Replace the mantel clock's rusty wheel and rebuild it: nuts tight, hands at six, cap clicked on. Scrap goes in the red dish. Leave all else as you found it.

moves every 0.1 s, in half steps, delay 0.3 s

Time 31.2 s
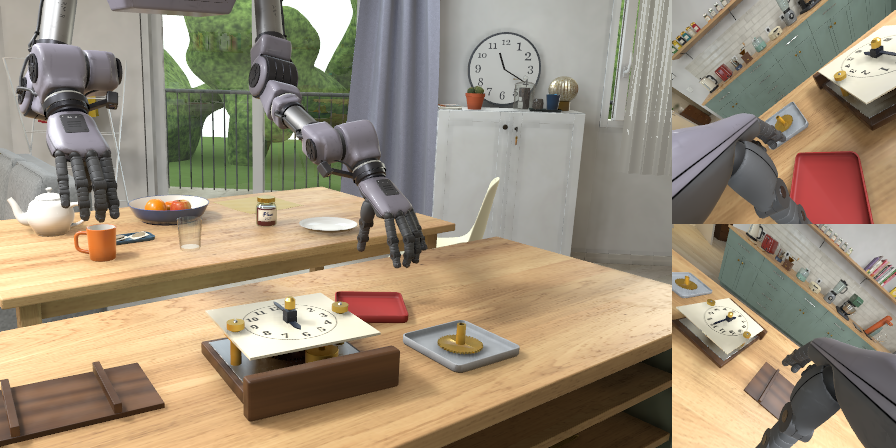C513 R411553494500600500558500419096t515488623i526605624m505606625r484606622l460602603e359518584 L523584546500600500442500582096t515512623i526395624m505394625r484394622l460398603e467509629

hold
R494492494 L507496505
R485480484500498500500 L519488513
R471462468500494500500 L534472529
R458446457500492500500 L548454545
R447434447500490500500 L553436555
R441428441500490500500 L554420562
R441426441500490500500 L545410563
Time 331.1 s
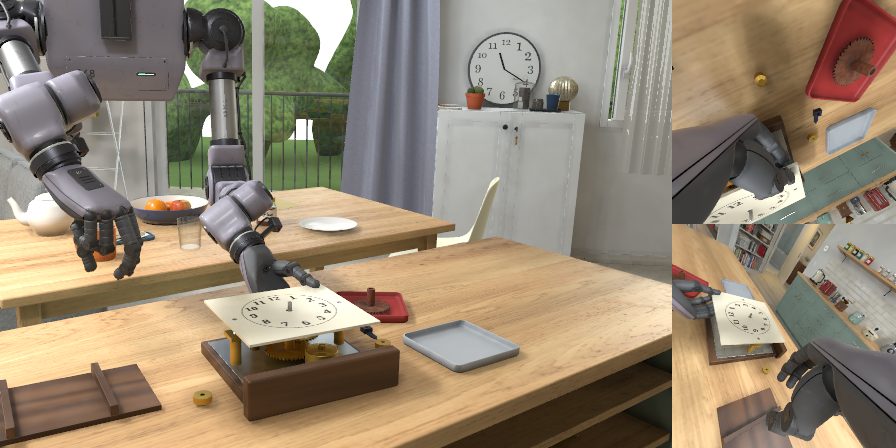C513 R423568467500600500593500463040t515519624i523575626m505574625r489540566l473538559e373524548 L493591510575487436493401512000t515460624i521448625m505447625r489446621l471446608e442569621

L500510500i497529482l498502500
L500508500i497529482l498502499
Li497529482l498502499
Li497529482l498502500
Li497529482l498501500
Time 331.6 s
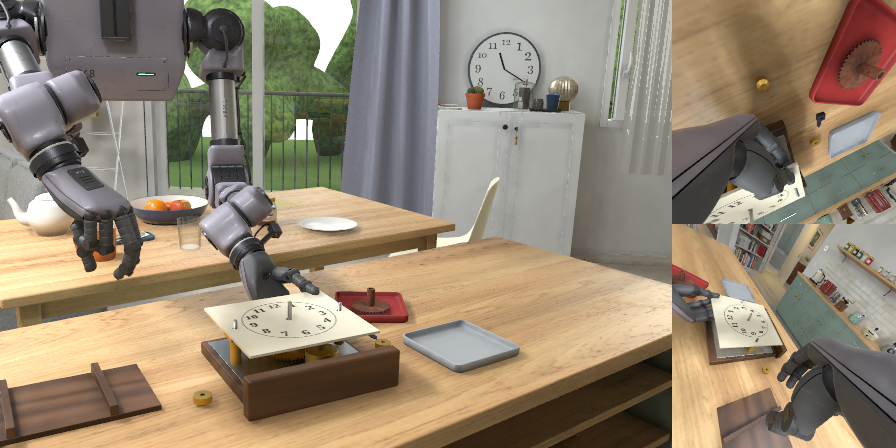C513 R423568467500600500593500463040t515519624i523575626m505574625r489540566l473538559e373524548 L493593510575487436493401512000t515460624i521448625m505447625r489446621l471447608e441569621

L501498498i497529482l498501500
R490500499500504500500t500504500i500496500m500497500 L501498498500500500500t505472487i499516493m500507497r500504498l499501500
R470500496500510500500t501514497i499492498m500494498r500500499l500500499 L501498498502500501500t501500500i500501500m500501500r500501500l500501500
R440504489500520500500t500501500i500498500m500499500r500500501l500500501 L500500500t500501500i500499500m500499500r500499500l500499500
R414504484500528500500t500505499i500496499m500497499r500500501l500500501 L500500500502500501500
R396506482500536500500t499495501i500502500m500501501 L500500500504500501500t500499499i500499500m500499500r500498500l500498500
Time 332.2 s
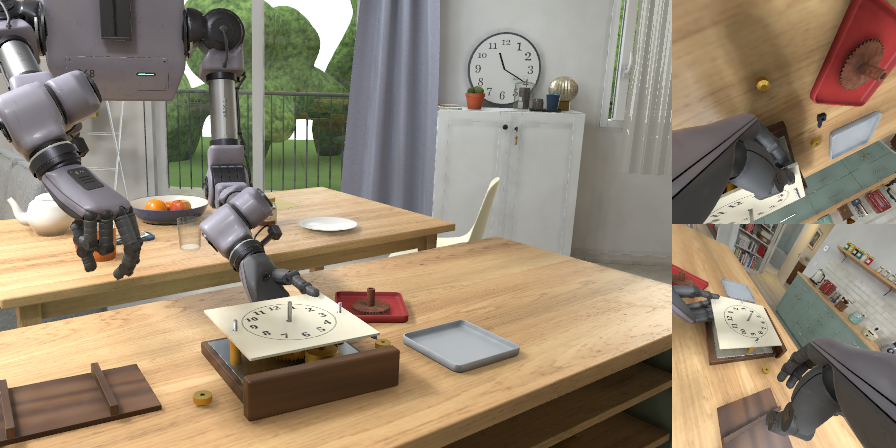C513 R422567466500600500592500461036t515521624i523573626m505573625r489540566l473538559e372526549 L493594510575487436493401511000t515461624i521448625m505447625r489446621l471447608e442568621

R392504481500538500500i500501500 Li500499500m500499500l500498500
R388506479502538501500 L500498500503500503500t500503499i500495500m500495500r500495500l499495500
R387504479502538501500 L500498500505500504500t501508499i501491499m500490499r499492500l498491501
R382504479500540500500 L500496500506500502500t500507500i501491499m500491500l498491501
R384506480499540502500 L500498500506498502500t500504501i500496500m500496501r500497500
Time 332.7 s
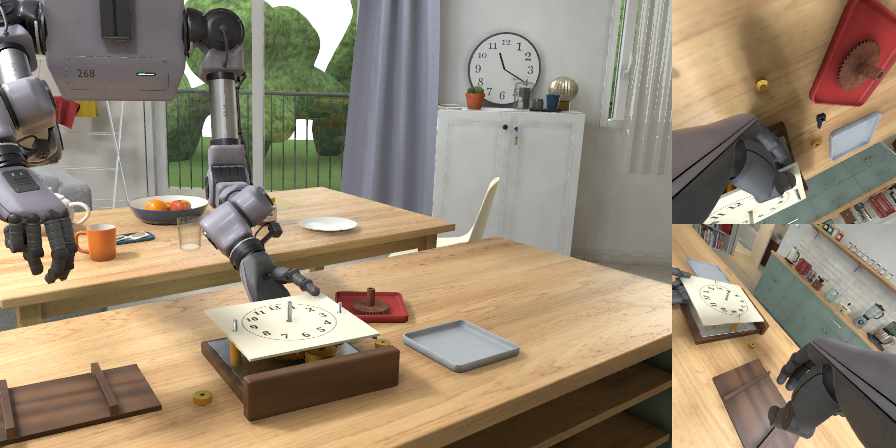C513 R399569462500600500578500437032t515524624i523570625m505571625r489540566l473538560e361539552 L493594510576490435494401509003t515463624i521445626m505444625r488444622l470444608e442568620

R388506481499538502500 L499502502506498502500t500500501m500498501
R386504481500538500500 L499502502504500501500m500498501l500500501
R388504481500538500500 L499502502504500501500l500502500
R384506480502540501500 L499502502504500501500
R388506479500538500500 L494502506l500501500
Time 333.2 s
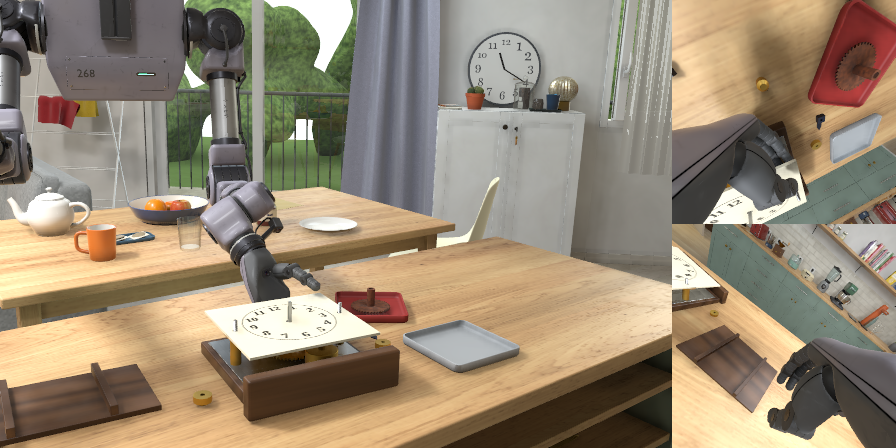C513 R370570457500600500552500415033t515523624i523571625m505571625r489540566l473538560e345546552 L493593510576495435497400504017t515470624i522437625m505437625r488437621l468435609e443568619

R392504481500536500500 L481502517
R405504485499532502500 L469502527
R426504488499526502500 L463502531m500500499
R456502493500516500500 L471492534m500502500
R480502497 L486476540m500502500
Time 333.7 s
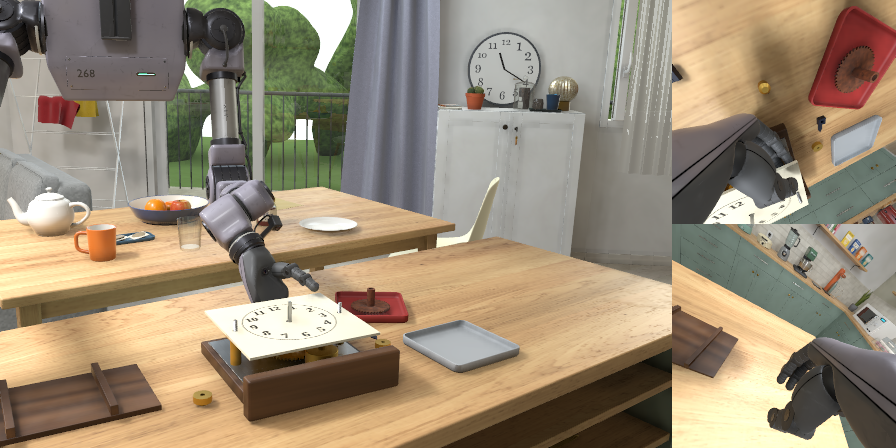C513 R341571452501600500521500402033t515523624i523571625m505571625r489540566l473538560e329548551 L491594512576497435498400502017t515469624i522438625m505435626r488437621l468436609e440569622

L509452539
L535430534
R504498499 L541424523
L531432513
L513456505
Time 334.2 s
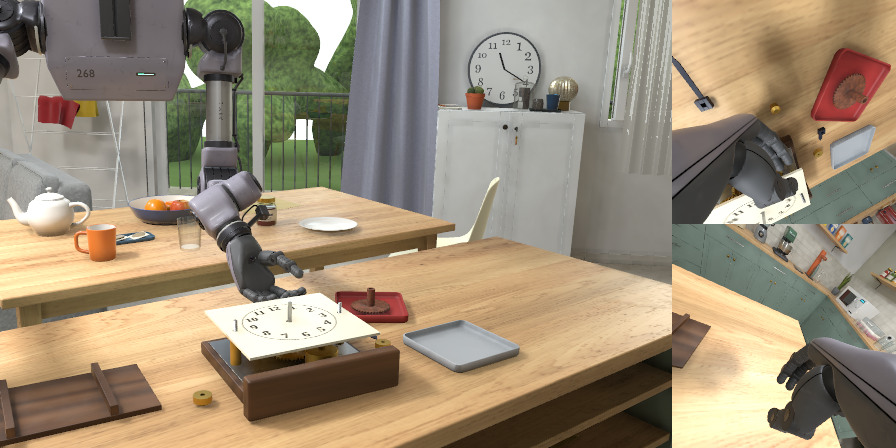C513 R333571451501600500511500401033t515523624i523571625m505571625r489540566l473538560e326547551 L487587522576497435498400502017t515469624i522438625m505437625r488437621l468436609e439571631

L504478499
hold
hold
hold
B500500502
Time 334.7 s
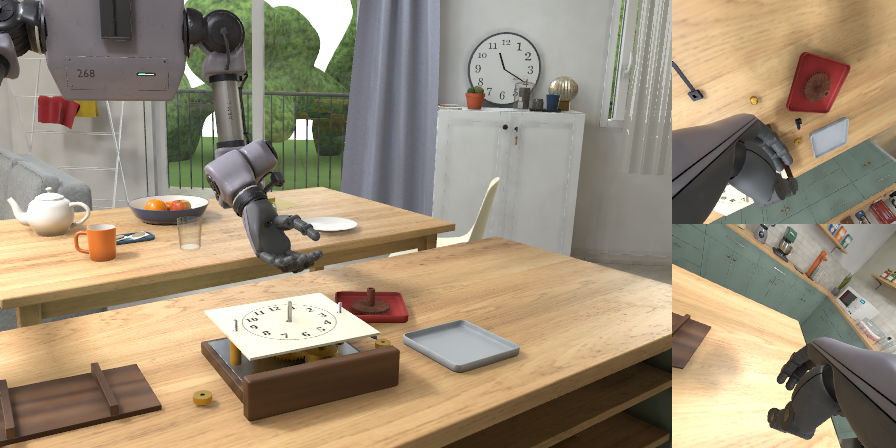C513 R333571450500600500511500401033t515523624i523571625m505571625r489540566l473538560e326547551 L492575524576497435498400502016t515469624i522438625m505437625r488437621l468436609e445570631

B500501509
B501502519
B501504531
B502505541
B502506549
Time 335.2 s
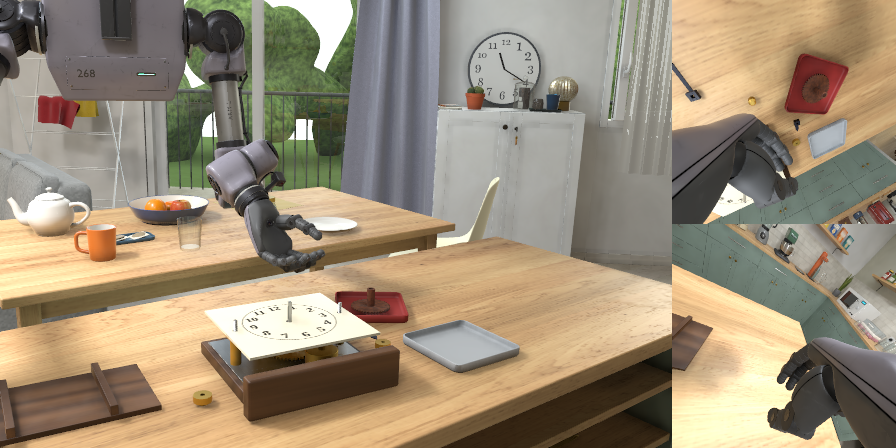C513 R337571449500600500514500401033t515523624i523571625m505571625r489540566l473538560e329547550 L495575527578496437497400502016t515469624i522438625m505437625r488437621l468436609e446570632

B502507558
R500500500 B502508566
L501500503 B502509571
B503510577
B503510582
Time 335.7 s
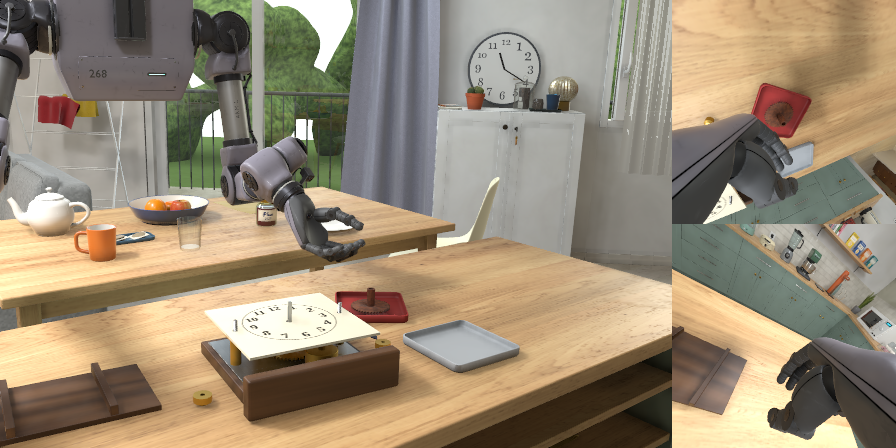C513 R376571445500600500532500405033t515523624i523571625m505571625r489540566l473538560e349547542 L517575550588496452497400502016t515469624i522438625m505437625r488437621l468436609e449570645

B503510583
B502510584
B502511586
B502511585
B503510581
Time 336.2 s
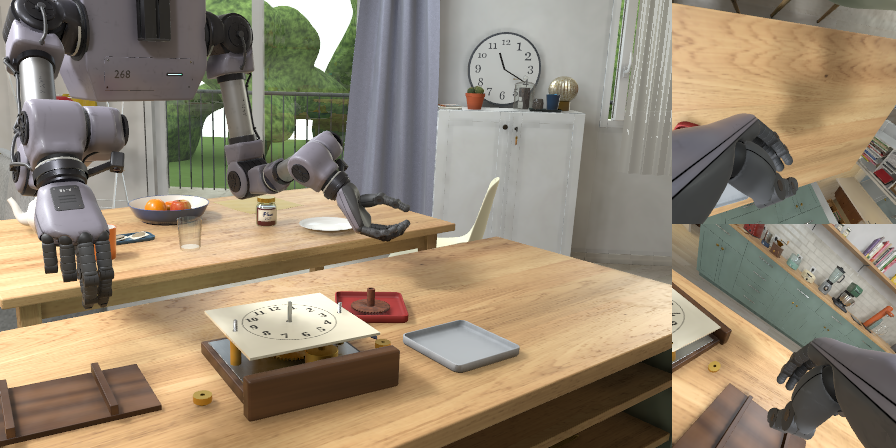C513 R436571452500600500557500418033t515523624i523571625m505571625r489540566l473538560e382547538 L541575593598496479497400501016t515469624i522438625m505437625r488437621l468436609e449570665

B503509577
B502508571
B502508566
B502507557
B502506549
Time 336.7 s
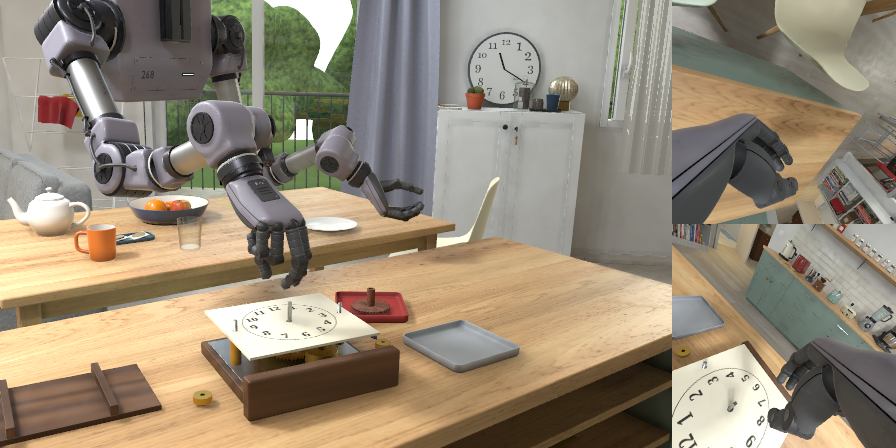C513 R491571477500600500578500438033t515523624i523571625m505571625r489540566l473538560e415547543 L551575642600496508496400500016t515469624i522438625m505437625r488437621l468436609e443570684

B501505540
B501504530
B501502519
B501501509
hold
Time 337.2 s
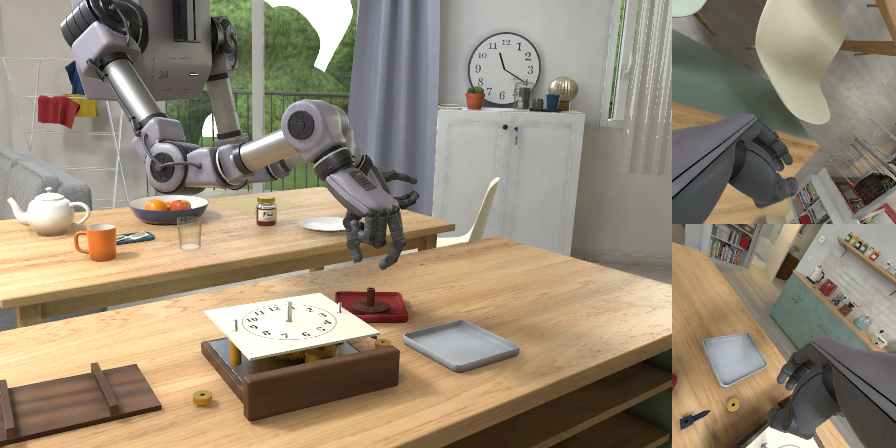C513 R518571498500600500587500451033t515523624i523571625m505571625r489540566l473538560e432547551 L551575670597496524496400499016t515469624i522438625m505437625r488437621l468436609e437570694

hold
hold
hold
R502516501500498500500
R501536503
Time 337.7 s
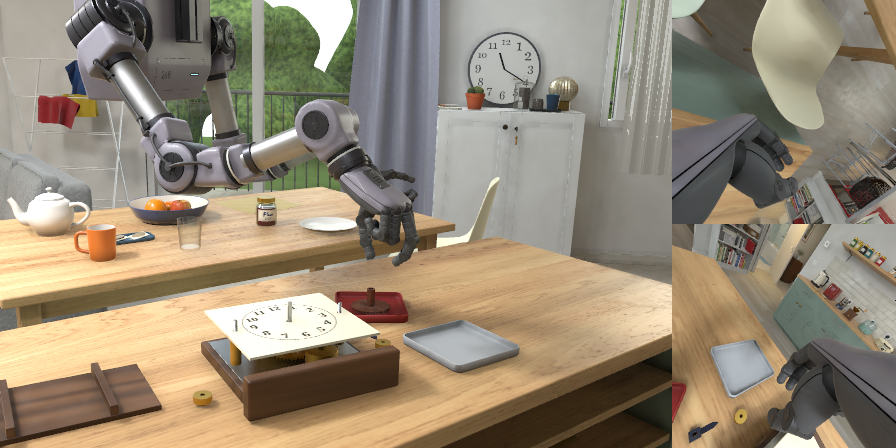C513 R521571500500600500588500453033t515523624i523571625m505571625r489540566l473538560e434547551 L551575673597496526496400499016t515469624i522438625m505437625r488437621l468436609e437570695

R501562504500496500500
R502576505500494500500
R502588507500492500500
R504588506498492499500
R502584505498494499500
R502576505500494500500
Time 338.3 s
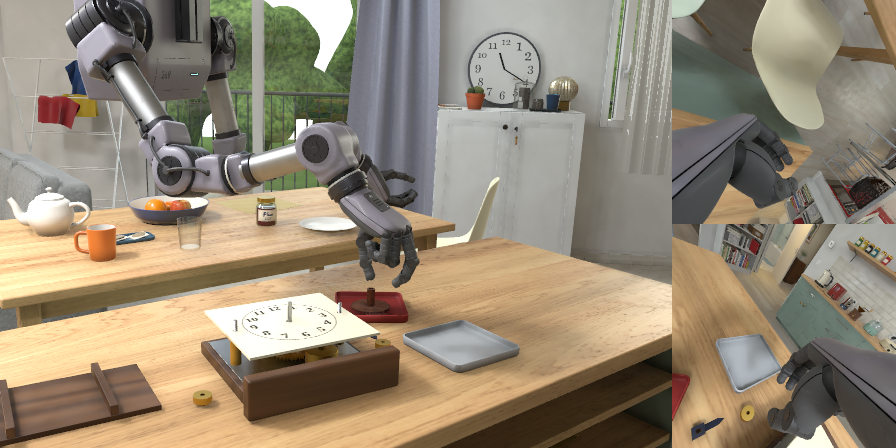C513 R521584500500600501590501456033t515523624i523571625m505571625r489540566l473538560e432550553 L551575673597496526496400499016t515469624i522438625m505437625r488437621l468436609e437570695

R501558503
R501540503
R502518501
hold
R500500500
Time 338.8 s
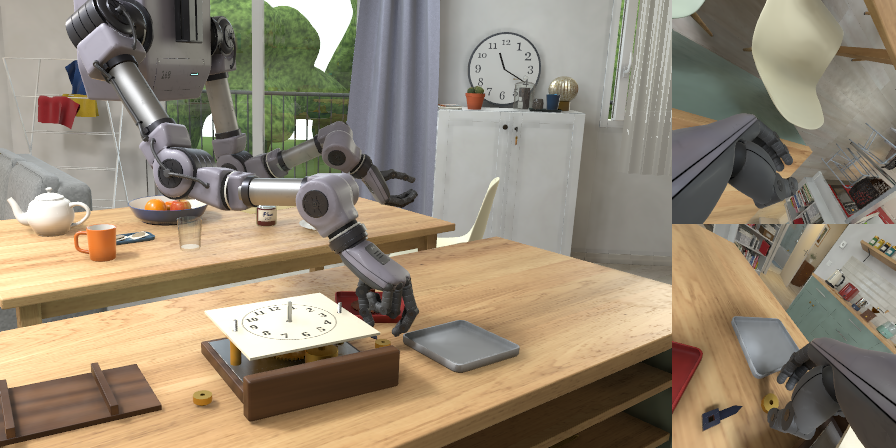C513 R522603502500600501592501461033t515523624i523571625m505571625r489540566l473538560e433550555 L551575673597496526496400499016t515469624i522438625m505437625r488437621l468436609e437570695

hold
hold
hold
R498508499t500503500i500497500m500497500
R498516499498500499500t500504500i500496500m500495500
R498520499t500504500i500496500
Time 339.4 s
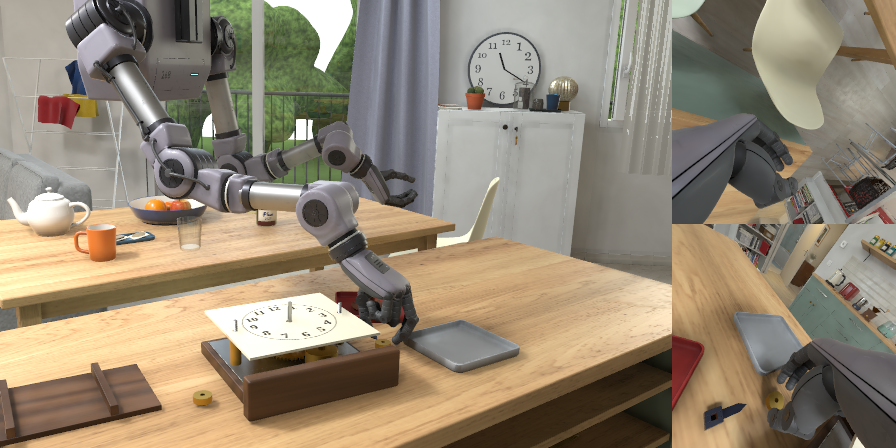C513 R522605502500600500592500460033t515523624i523571625m505571625r489540566l473538560e433550555 L551575673597496526496400499016t515469624i522438625m505437625r488437621l468436609e437570695

R500516500t500504500i500496500m500495500
R500510500500498500500t500503500i500496500m500495500
Rt500503500i500496500m500495500
Rt500499500i500496500m500501500
Ri500495500m500501500
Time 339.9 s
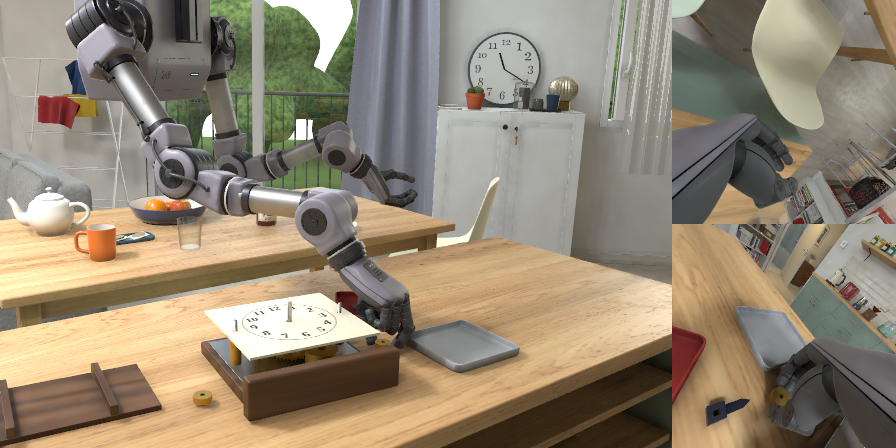C513 R522608502500600500592500461021t515528624i522565625m505564625r489540566l473538560e433551556 L551575673597496526496400499016t515469624i522438625m505437625r488437621l468436609e437570695

Rt500504499i500499499m500497499l500500499
Rt501513497i500496499m500493498r500500497l500500498
Rt501514497m500493498l500500497
R500498500t501514496i500495498m500493497r500500497
R500490500t501514496i500494498m500492497r500500497l500500498
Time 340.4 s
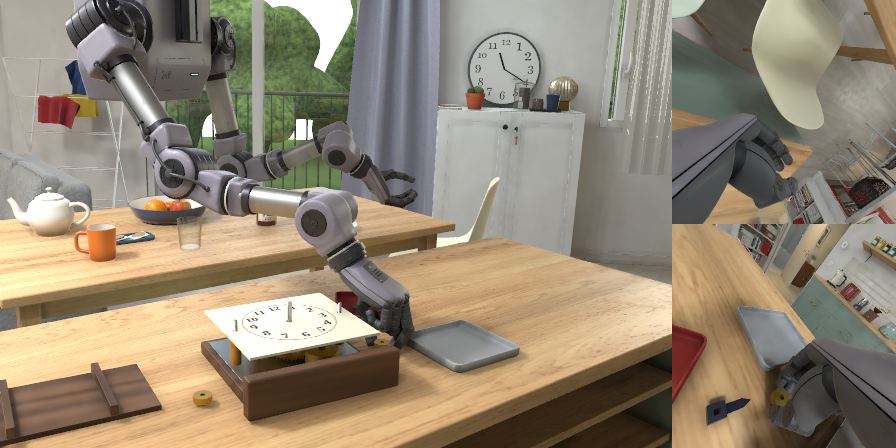C513 R522608502500600500592500461019t515528624i522562625m505562625r489540566l473538559e433551556 L551575673597496526496400499016t515469624i522438625m505437625r488437621l468436609e437570695

R498478499t501515496i499493498m500491497r500500497l500500498
R495456496500494500500t501515496i499492498r500500497l500500498
R489438494500484500500t501516495r500500497l500500498
R479424486500466500500t501517495m500490496l500500498
R468424482502452501500t502519494i499491497m500489495r500501497l500501498
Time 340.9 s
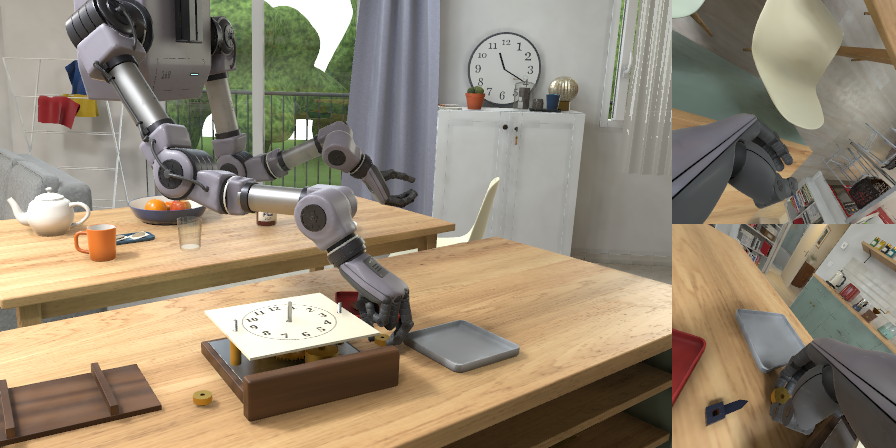C513 R521604502500600500593500462017t515530624i522562625m505562626r489540561l473538555e432551555 L551575673597496526496400499016t515469624i522438625m505437625r488437621l468436609e437570695

R461432480502440501500t502521494m500488495l500501498
R459442479502436501500t502521493l500501498
R455452478500432500500r500501499
R456460476503430499500l500501499
R457476476502436501500
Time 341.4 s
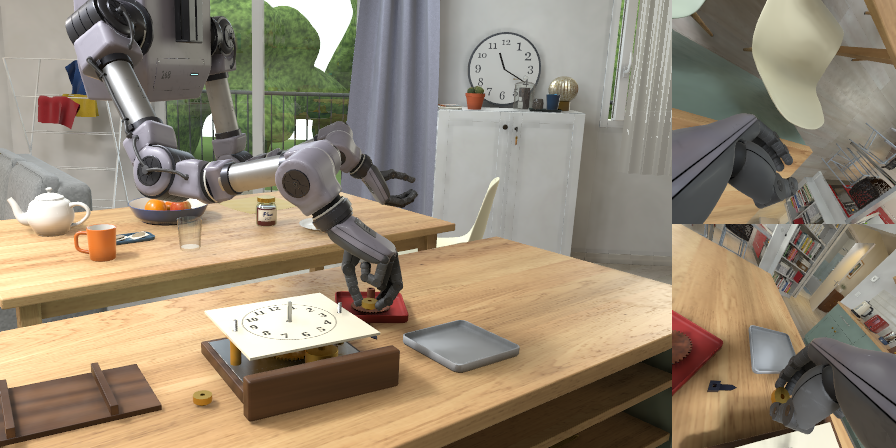C513 R513587498500600499600500503016t515530624i522561625m505562626r488541557l473539552e425548542 L551575673597496525496400499016t515469624i522438625m505437625r488437621l468436609e437570695

R464488481502446501500
R476504489502462501500
R487514493502480501500
R496514499
R500506500500498500500
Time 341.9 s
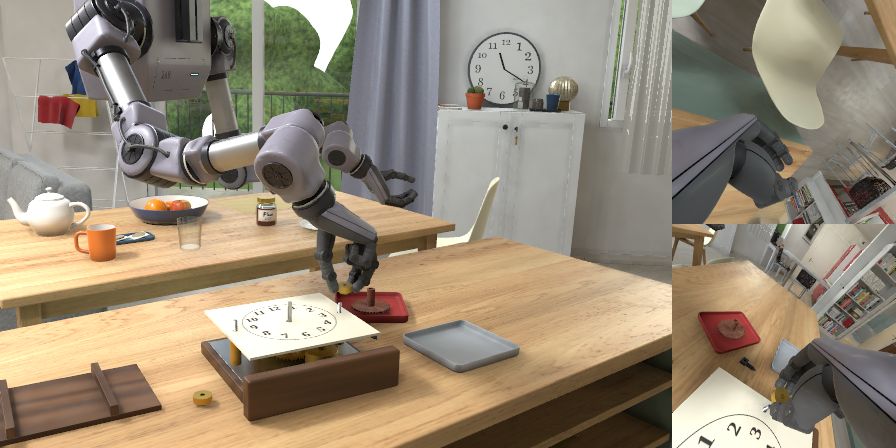C513 R504582493500600500586500551016t515530624i522561625m505562626r488542556l472540551e425538531 L551575673597496526496400499016t515469624i522438625m505437625r488437621l468436609e437570695

hold
hold
R500500500
R500502500
R500506500
R500510500
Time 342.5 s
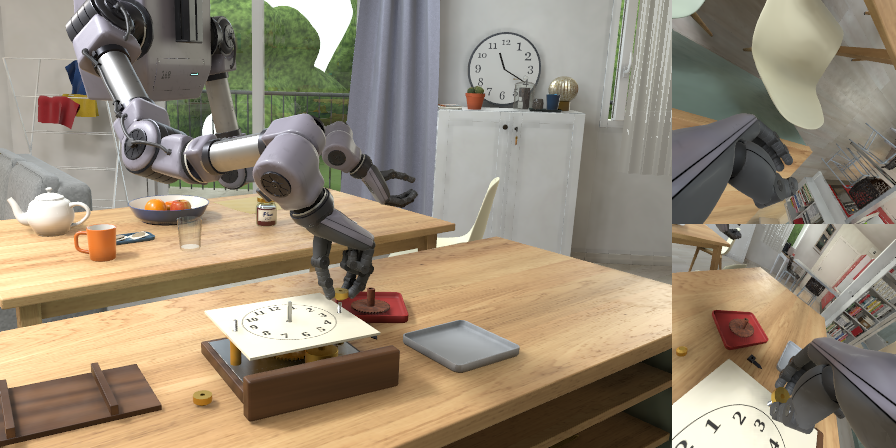C513 R503583492500600500584500554016t515530624i522561625m505562626r488542556l472540551e426537531 L551575673597496526496400499016t515469624i522438625m505437625r488437621l468436609e437570695

R500510500
R500512500
R500512500
R500512500
R500512500
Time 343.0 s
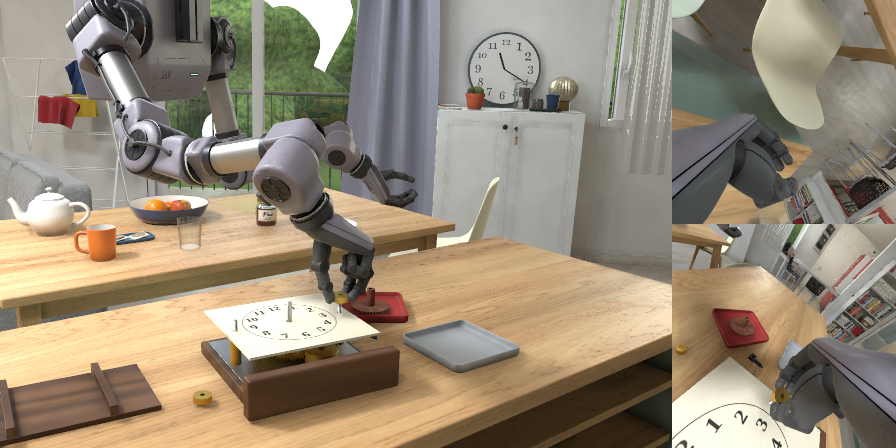C513 R503586493500600500584500554016t515530624i522561625m505562626r488542556l472540551e426538531 L551575673597496526496400499016t515469624i522438625m505437625r488437621l468436609e437570695

hold
hold
hold
R501502498500544500500
R502502501500588500500t502521493i499490497m500487494r500501499
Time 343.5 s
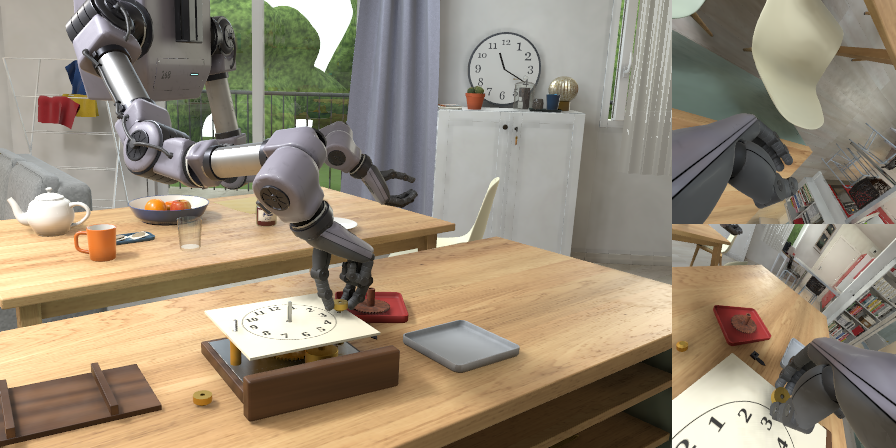C513 R503588493500600500584500554016t515530624i522561625m505562626r488542556l472540551e426538532 L551575673597496526496400499016t515469624i522438625m505437625r488437621l468436609e437570695

R501502503500608500500
R502502501500608500500
R502502501498610499500
R500502500498610499500
R500502500500612500500
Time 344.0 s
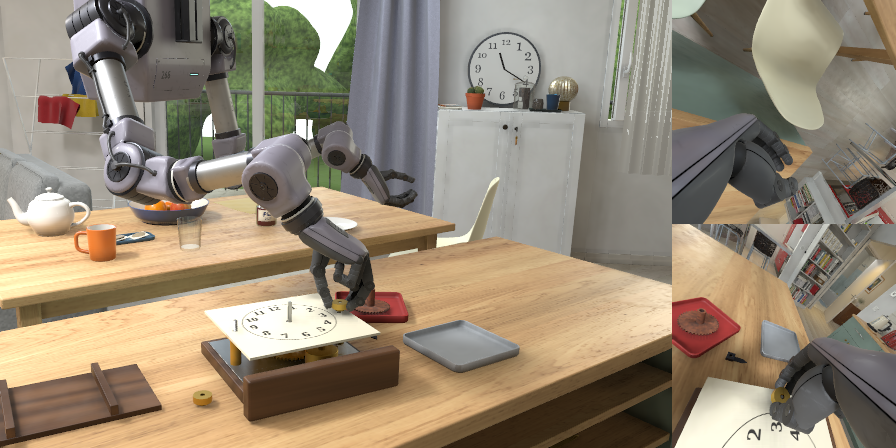C513 R504588493499600501599501490016t515530624i522561625m505562625r488543555l472540551e414551539 L551575673597496526496400499016t515469624i522438625m505437625r488437621l468436609e437570695

R501502498500610500500
R501502498499610502500
R500502500497612501500
R500502500499614502500
R500502500499612502500
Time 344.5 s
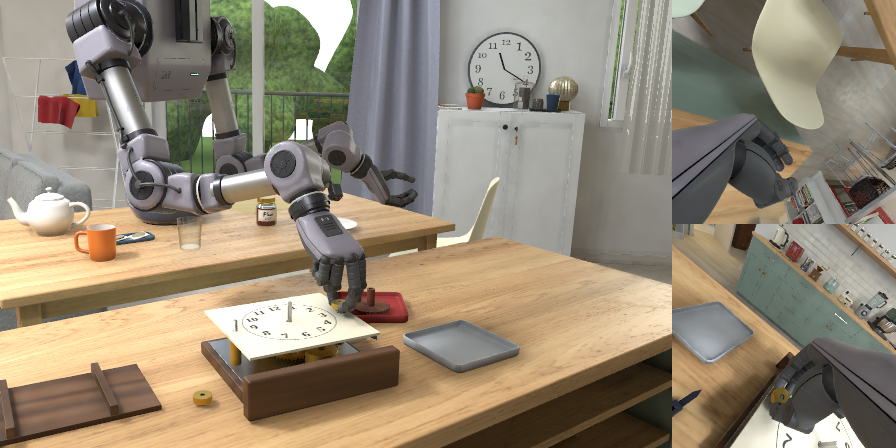C513 R504588492500600501549501413016t515530624i522561625m505562625r488543555l472540551e423556555 L551575673597496526496400499016t515469624i522438625m505437625r488437621l468436609e437570695

R500502500499610502500
R500500500499604502500
R500500500499570502500
R499500502
hold
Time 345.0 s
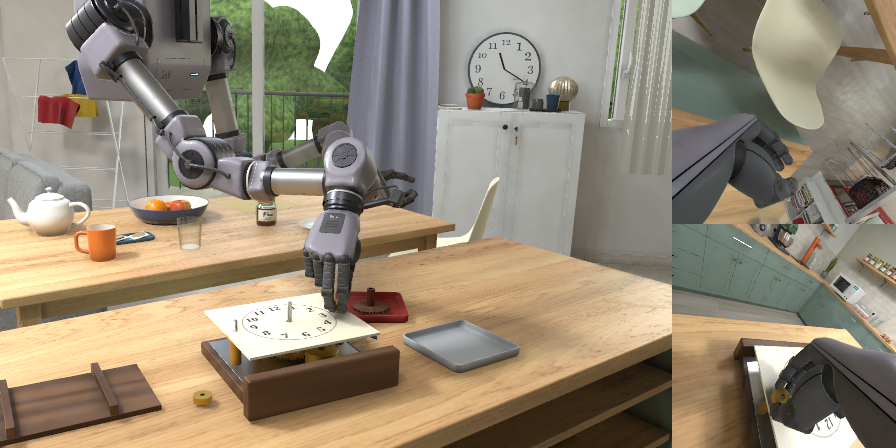C513 R504588492501600500456501410016t515530624i522560625m505562625r488543555l472540551e445541558 L551575673597496526496400499016t515469624i522438625m505437625r488437621l468436609e437570695

hold
R499500502500498500500t501517495i500493498m500490496
R499500502500490500500t500506499i500498500m500497499
R499500502500456500500t500499500i500501500m500501500
R499502502500418500500
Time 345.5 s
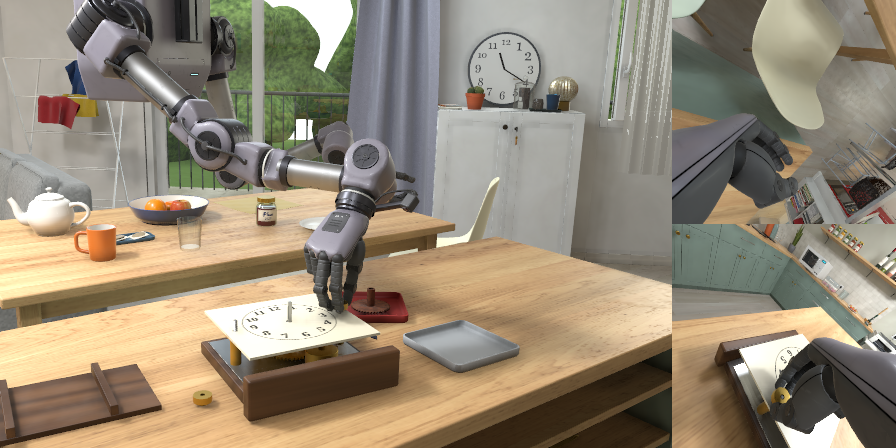C513 R504588492500600500446500416016t515530624i522561625m505562625r488543555l472540551e448537558 L551575673597496526496400499016t515469624i522438625m505437625r488437621l468436609e437570695

R499502502500398500500t500499500
R499500502500394500500i500500499m500501500
R500500500500392500500t500498500i500502500m500503500
R499500502500392500500t500496499i500503499m500505499
R497500501501394498500
